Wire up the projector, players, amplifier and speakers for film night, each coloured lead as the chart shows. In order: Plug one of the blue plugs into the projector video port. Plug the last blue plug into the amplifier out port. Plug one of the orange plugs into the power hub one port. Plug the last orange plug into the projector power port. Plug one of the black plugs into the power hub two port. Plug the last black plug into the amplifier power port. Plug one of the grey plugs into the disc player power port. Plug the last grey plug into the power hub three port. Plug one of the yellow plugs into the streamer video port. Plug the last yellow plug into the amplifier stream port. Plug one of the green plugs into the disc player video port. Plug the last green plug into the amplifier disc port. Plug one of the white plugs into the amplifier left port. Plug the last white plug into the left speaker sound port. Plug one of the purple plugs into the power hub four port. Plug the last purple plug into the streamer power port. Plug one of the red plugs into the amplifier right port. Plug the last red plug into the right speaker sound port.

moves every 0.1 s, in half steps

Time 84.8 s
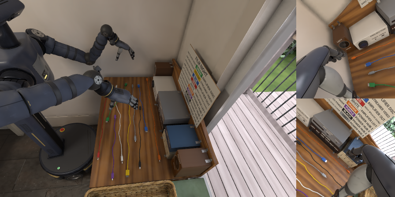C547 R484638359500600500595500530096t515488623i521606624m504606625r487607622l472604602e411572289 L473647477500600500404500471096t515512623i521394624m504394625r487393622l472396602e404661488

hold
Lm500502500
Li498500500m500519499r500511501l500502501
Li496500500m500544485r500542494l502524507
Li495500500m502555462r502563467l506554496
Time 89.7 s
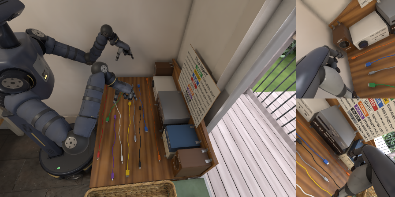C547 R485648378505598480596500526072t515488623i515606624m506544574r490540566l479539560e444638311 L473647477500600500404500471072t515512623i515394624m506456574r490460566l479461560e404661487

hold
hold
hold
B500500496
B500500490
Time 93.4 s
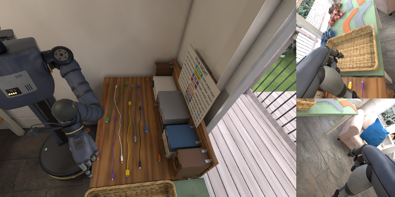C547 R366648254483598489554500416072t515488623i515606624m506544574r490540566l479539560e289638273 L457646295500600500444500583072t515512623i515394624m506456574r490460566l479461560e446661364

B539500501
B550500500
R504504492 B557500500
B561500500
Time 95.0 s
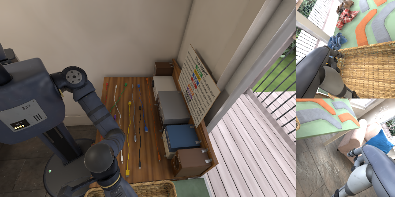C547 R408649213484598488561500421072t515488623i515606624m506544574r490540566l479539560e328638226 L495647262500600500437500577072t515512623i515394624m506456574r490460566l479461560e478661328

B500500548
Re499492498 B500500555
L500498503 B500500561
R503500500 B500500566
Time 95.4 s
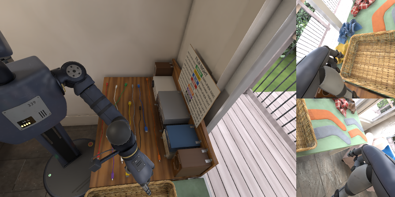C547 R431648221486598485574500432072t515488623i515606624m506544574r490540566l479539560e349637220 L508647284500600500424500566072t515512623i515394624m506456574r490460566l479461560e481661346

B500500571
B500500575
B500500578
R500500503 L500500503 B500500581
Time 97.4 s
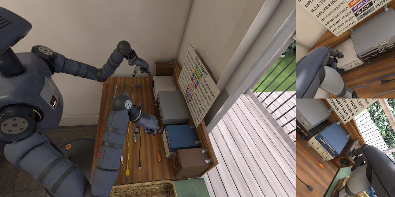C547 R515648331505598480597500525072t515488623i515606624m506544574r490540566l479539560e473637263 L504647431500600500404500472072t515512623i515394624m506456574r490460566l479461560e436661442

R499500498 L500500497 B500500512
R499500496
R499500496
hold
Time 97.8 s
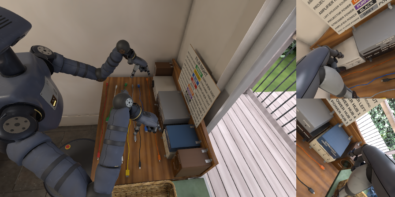C547 R516648333505598480596500526072t515488623i515606624m506544574r490540566l479539560e475637265 L503647432500600500404500471072t515512623i515394624m506456574r490460566l479461560e434661443

hold
hold
R500508510t500502500i500499500e503494500 L499510511t500498500i500501500e489502519
R500522523t500510501i500491501e507490505 L497522522t500490501i500509501e477504536
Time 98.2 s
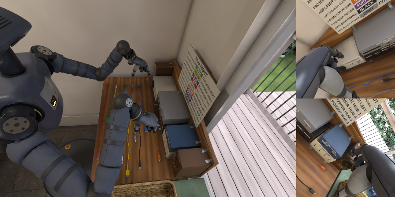C547 R516650334505598480596500526069t515489623i515604624m506544574r490540566l479539560e475637265 L503648433500600500404500471069t515511623i515396624m506456574r490460566l479461560e434661444

R501540540t500513501i500488501e509504521 L496542544t500487501i500512501e464518539
R502554557t500515501i500485501 L497558561500500500500t500485501i500515501
R502566567496500498500t500513500i500486500 L496568569506502501500t500487500i500514500
R502568570489502496500t500513500i500487500 L496570569515502503500t500487500i500513500
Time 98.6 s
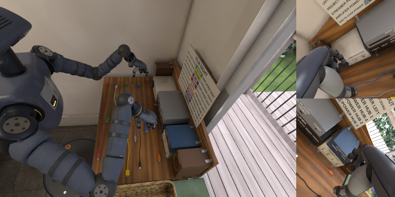C547 R516662346506597478597500526042t515507624i515585625m506544574r490540566l479539560e478640273 L503661446499600503404500472042t515493624i515415625m506456574r490460566l479461560e425666452

R501570568483504495500t500514500i500487500 L495570568524504504500t500486500i500513500
R501572568479504493500t500512500i500487500 L495572565531506506500t500488500i500513500
R501574568478504492500t500510500i500488500 L496576562533506507500t500490500i500512500
R501574568477504493500t500508500i500496500 L496576562535506505500t500492500i500504500
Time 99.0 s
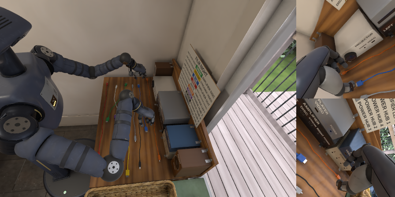C547 R517677360509593463597500523020t515521624i516570625m506544574r490540566l479539560e481646291 L502677461495597525403501475020t515479624i516430625m506457574r490460566l479461560e415670458

R501572563477504493500t500502500i500496500e504516589 L496576559535506505500t500498500i500504500e457520511
R502572560478504492500t500503500e497514587 L496574557533506507500t500497500e464518506
R501568553478504492500t500502499i500496499l500500499 L497572548533506507500t500498499i500503499
R499564547478504492500t501512497i501489497m500500498r500500498l500500498 L497566541533506507500t501488497i501511497m500500498r500499498l500500498
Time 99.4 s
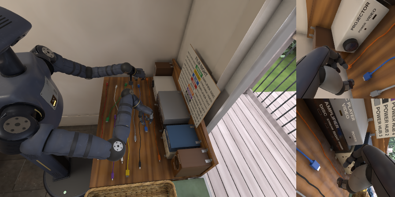C547 R517692372512584447598499520014t515526624i516567625m506544574r490540566l479539560e481650310 L501692473492587549402502480014t515474624i516433625m506457574r490460566l479461559e407674460

R500554536479504493500t500503500i500498500m500500501r500500499l500500499 L498556530529506505500t500497500i500502500m500500501r499500500l500501500
R500544526483502495500t501510498i501491498m500500498r500500498l500500499 L498544520525506503500t501490498i501509498m500500498r500500499l500500499
R498534514490500497500t499495501i499505501m500500501r500500501l500500501 L499534511517502502500t499505501i499495501m500500501r500500501l500500501
R499526506t499495501i499505501 L499524506t499505501i499495501
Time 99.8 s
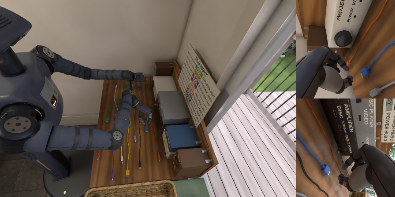C547 R517701376513577438598498518007t516531623i516562624m506543573r490540565l479539559e477653322 L501701478491578562401502483007t516469623i516437624m506457573r490460565l479461559e404675460

R501514502 L500512500
hold
hold
hold
R499512498t500498500i499502500 L500512500500502500500t500502500i499498500
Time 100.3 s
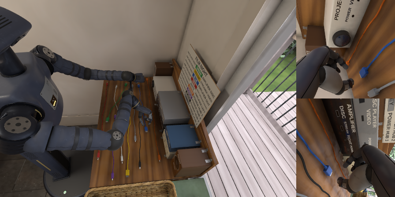C547 R517702377513578438598498519014t515526624i515567625m506544574r490540566l479539560e477654322 L501702478491578562401503483014t515474624i515433625m506457574r490460566l479461559e403676460

R500524500 L498526501
R500536500i500502500 L498536501
R500540500502498499500 L500538500i500499500
R502538499 L500538500500502500500
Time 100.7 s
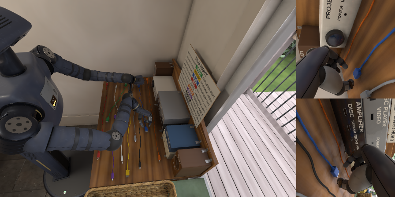C547 R517709377514578439598498519016t515525624i515569625m506544574r490540566l479539560e475657323 L500709478492578562401502484016t515475624i515431625m506457574r490460566l479461559e402677459

R502532499 L500532500
R500520500e498502507 L500522500
R498512501 L500512500
hold
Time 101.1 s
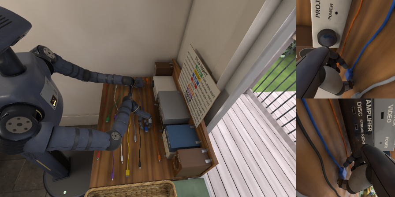C547 R518714377514578439598497519016t514525624i515569625m506544574r490540566l479539560e474658323 L501714479492578562401502485017t514475624i515431625m506457574r490460566l479461559e401678458

R500502500t501500500
L500502500t501500500
hold
Rt502504500i500497500 Lt501496500i500503500
Rt501504500 Li500504500
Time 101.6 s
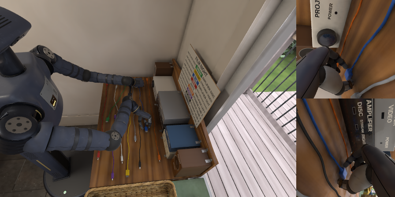C547 R517714377514578439598497519015t514525624i515568625m506543574r490540566l479539560e474658323 L500714478492578562401502485015t514474624i515432625m506457574r490460566l479461559e401678458

Rt501504500i499496500 Lt501496500i500504500
Rt501504500i500496500 Lt501496500i500504500
Rt501504500i500496500 Lt501496500i500504500
Rt501504500i500496500 Lt501496500i500504500
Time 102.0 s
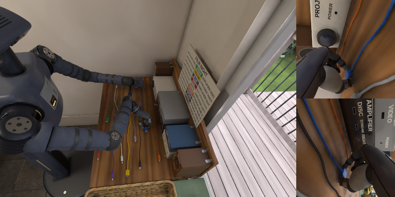C547 R517714377514578439598497519009t514529624i515563625m506543574r490540566l479539560e474658323 L500714478492578562401502485009t514471624i515437625m506457574r490460566l479461559e401678458

Rt501504500i500495500 Lt501496500i500505500
Rt501500500i500499500 Lt501499500i500501500
Rt502510497i501491497m500500499r500500499l500500499 Lt502489497i502510497m500500499r500500499l500500499
Rt503520494i503482493m500500497r500500497l501500497 Lt503480493i503519492m500500497r500500497l501500497
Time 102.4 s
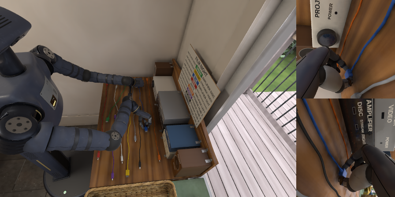C547 R518714377514578439598497519007t514531624i515561625m506544573r490540565l478539559e474658323 L500714478492578562401502485006t514469624i516439625m506457573r490460565l479461559e401678458

Rt503520493i503482493 Lt502484495i502514495
Rt502511497i501490497m500500497r500500497l501501497 Lt502489497i502510497m500500497r500500497l501499497
Ri502490497m500500497r500500497l501500498 L500500500m500500497r500500497l501500498
Rm500500497r500500497l500500498 Lm500500497l500500498
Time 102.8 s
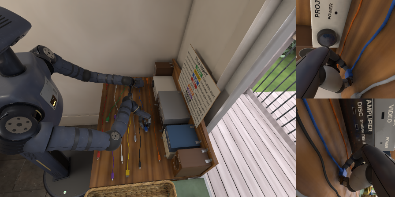C547 R518714377514578439598497519006t514531624i516561625m506544570r490540561l479540555e474658323 L500714478492578562401502485006t514469624i516439625m506456569r490460561l479460555e401678458

Rm500500497r500500497l500500498 Lm500500497r500500497l500500498
Rt502514496i502487495m500500497r500500497l500500498
Rt502516495i502484494m500500497l500501498 Lm500500497r500499497l500499498
R500498500t503520493i503481492m500500497r500501498l500501498 L500498500
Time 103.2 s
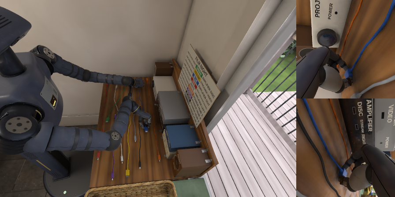C547 R518714377514578439598497519006t514531624i516561625m506544566r491540558l479540553e474658323 L500714478492578562401503485006t514469624i516439625m506456566r490459558l479460553e401678458

R500486500t503513496i502488496m500500497 L500486500m500500497l500499498
R501468502499496498500t502511497i501490497l500501499 L502468499500504500500r499499498
R501450504499486498500m500501498r499501499l500501499 L503448495502516499500
R502438509500474500500i502490497 L505438491502528499500m500499498r500499499l500499499
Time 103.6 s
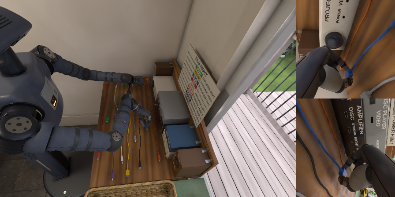C547 R518706377519578440596497526007t514531624i515561625m507545563r490541557l478541551e476656321 L501706478498577563400503493006t514469624i516439625m507456564r490458556l478459551e400677460

R502438516500468500500r499501499 L507438487500534500500
R503444520500466500500 L512444483500538500500r500498499
R506454526500464500500e519468479 L515454480500538500500
R510460528499464498500r500502499e518468483 L517460476500538500500t502487496i501512496
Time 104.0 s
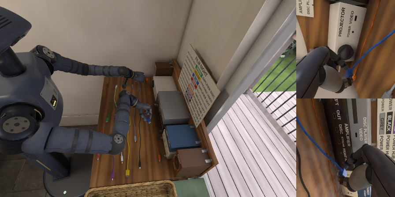C547 R520695383534578447586496550007t514531624i516561625m507545563r490542556l478542551e480650316 L505695474515577562402503520007t514469624i516439625m507455562r490457555l478458551e398672468

R509466531499464498500e514472489 L519466472500538500500t502489497i501510497
R510472535500464500500 L520472471500538500500t502488496i501512496
R510480538500464500500 L523478471499538498500t502489497i502511497
R511484540500466500500 L525486470499538498500t502486496i502513495
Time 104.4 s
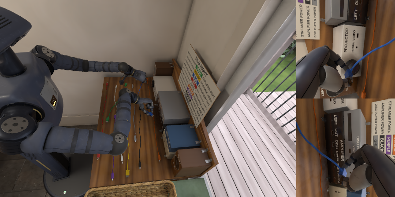C547 R522689391547577457570497571007t514531624i516561625m507545563r490543556l478542551e483645314 L510689467532577555412503547007t515469624i516439625m507455562r490457555l478458551e398667472

R511492540500466500500 L526492469500538500500t502484495i503516494
R512496541502464499500t502512497i502488496 L525496467500538500500t502481494i503518493
R511502540502464499500t502515496i502485495 L524502466500538500500t503478492i504520492
R510506541500464500500t502512497i501488496 L524506466499538498500t503476491i504523490
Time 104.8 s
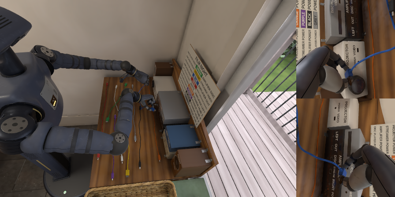C547 R525689400557577471549496587006t514531624i516561625m507545562r490543556l478542551e483643313 L516689460546577544428503570006t514468624i517439625m507455562r490457555l478458551e401662474

R508510539500464500500t502515495i501486495 L522510470499538498500t503475490
R507514538502464499500t502518494i502483494e503492498 L520516471500538500500i502524489
R507520535502464499500t503520493i504481493 L518520471500540500500t505476491
R505524532500464500500t503522492i504478491 L515524470500540500500t506479493i501522491
